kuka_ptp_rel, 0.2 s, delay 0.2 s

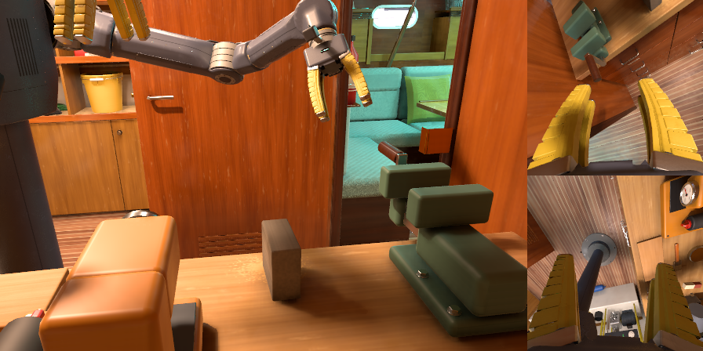R joints 118 35 -97 109 -102 112 -149, 507 -146 1236, 0 0 -100, 9 -100 0, 110. L joints 70 30 -49 73 -127 87 -83, 803 165 1095, 39 -54 -75, -91 -12 -39, 70. Camera 922 -625 1248, -33 88 -35, 94 34 -2

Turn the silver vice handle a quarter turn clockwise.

L: PTP_REL {A1 -0.41, A2 -4.40, A3 1.18, A4 -6.90, A5 -1.00, A6 -5.31, A7 2.43}
L: GRIP(69.6)
